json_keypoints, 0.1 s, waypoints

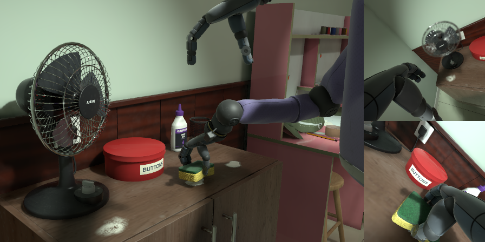R 474 -404 844, -1 1 -100, 72 -70 -1, 45, tips 17 7 105, 26 67 107, 7 67 107. L 470 -80 1184, 0 0 -100, -100 0 0, 83, tips 17 11 104, 26 -92 107, 7 -92 107. Camera 573 556 1225, -6 -97 -24, -100 5 2
{"right": {"points": [475.8, -405.1, 963.6, 451.0, -381.7, 844.1, 497.5, -427.1, 843.2], "thumb": [16.6, 6.5, 105.4], "index": [26.3, 67.2, 107.0], "middle": [7.2, 67.2, 107.0]}, "left": {"points": [470.6, -79.8, 1303.8, 419.1, -79.6, 1183.9, 521.7, -79.6, 1183.7], "thumb": [16.7, 10.8, 104.2], "index": [26.3, -91.8, 106.6], "middle": [7.2, -91.8, 106.6]}}

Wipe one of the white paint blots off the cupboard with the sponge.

{"right": {"points": [474.4, -407.2, 938.0, 455.3, -389.4, 818.3, 490.5, -423.7, 817.7], "thumb": [16.7, 12.7, 105.4], "index": [26.3, 62.1, 105.8], "middle": [7.2, 63.1, 105.4]}, "left": {"points": [470.7, -79.7, 1303.9, 419.3, -79.6, 1184.0, 521.9, -79.5, 1183.9]}}
